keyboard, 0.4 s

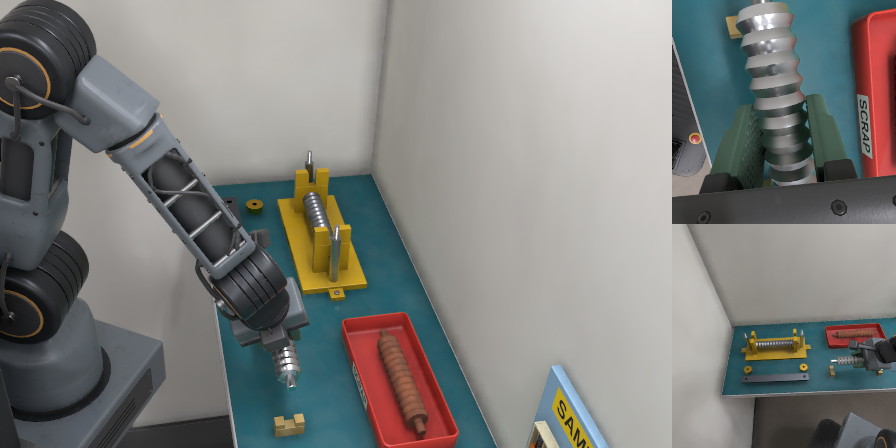R -32 801 814, 18 87 45, 93 -30 21, 33. Camera 898, 4 60 80, 100 -6 0

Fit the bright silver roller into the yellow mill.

> d11 r60 w64 x18
